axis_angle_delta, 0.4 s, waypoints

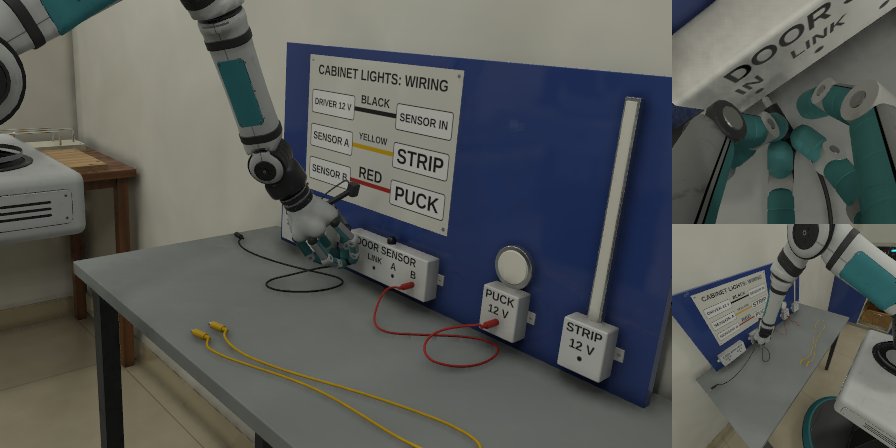R 703 24 860, 57 -18 -81, -82 -5 -57, 6, tips 0 -10 144, 27 -9 147, 10 7 144, -9 8 144, -27 -9 146. Base. Camera -113 -912 1301, 62 73 -29, 77 -64 5

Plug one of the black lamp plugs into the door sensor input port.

position: 0.8 0.0 0.1; gripper: 0.0; thumb: 0.0 0.0 0.0; index: 0.0 0.0 0.0; middle: -0.5 -0.1 -0.2; ring: 0.5 -0.2 -0.3; little: 0.0 0.0 0.0
base: 0.0 0.0 0.0
